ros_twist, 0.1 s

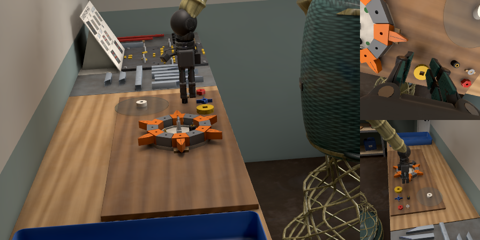R 567 -75 105, 0 1 -100, 9 -100 -1, 42. Camera 440 1735 704, 8 -93 -36, -100 -6 -6

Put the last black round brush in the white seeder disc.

twist: {linear: {x: 0.007, y: -0.251, z: -0.059}, angular: {x: 0.01, y: 0.00, z: -0.06}}
gripper: {position: 0.042}
